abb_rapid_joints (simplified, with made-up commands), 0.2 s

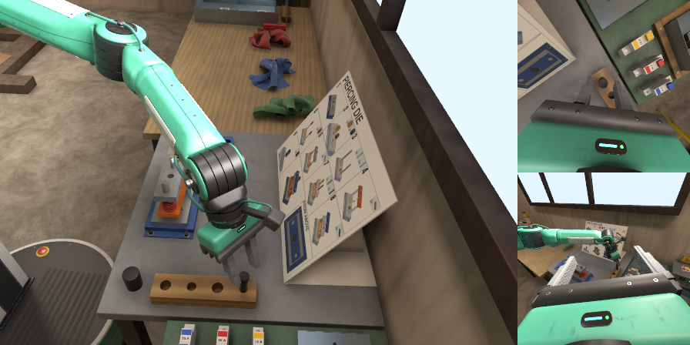R joints -14 62 41 142 -89 45 -7, 451 -312 411, 77 62 -15, 63 -77 11, 110. L joints 80 -12 -88 39 -104 67 16, 752 -170 100, 25 -19 -95, -60 -80 0, 38. Torso joints 692. Camera 785 -515 671, -4 72 -69, 99 11 5
T_ROB_R: MoveAbsJ [-13.9,61.5,40.7,142.1,-89.3,45.1,-6.5], v10, fine, tool0;
T_ROB_R: g_MoveTo 110.0;
T_ROB_L: MoveAbsJ [80.2,-12.0,-88.2,39.1,-104.0,67.2,15.7], v10, fine, tool0;
T_ROB_L: g_MoveTo 38.0;
Set_torso [691.7];

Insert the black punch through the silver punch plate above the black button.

T_ROB_L: MoveAbsJ [79.2,-12.4,-88.6,37.9,-104.2,66.1,15.1], v80, fine, tool0;
